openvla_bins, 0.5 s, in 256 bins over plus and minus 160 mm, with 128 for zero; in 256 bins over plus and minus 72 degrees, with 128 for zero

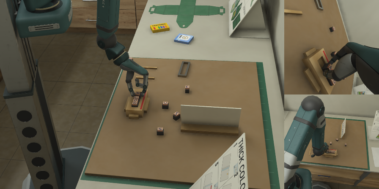R -15 -6 1514, 1 97 23, 100 -1 -1, 11, tips 16 28 124, 15 63 126, 7 44 66. Base. Camera 960, -6 -80 -59

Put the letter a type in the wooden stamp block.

126 130 127 125 131 125 0 128 128 128 128 128 128 128 128 129 128 128 128
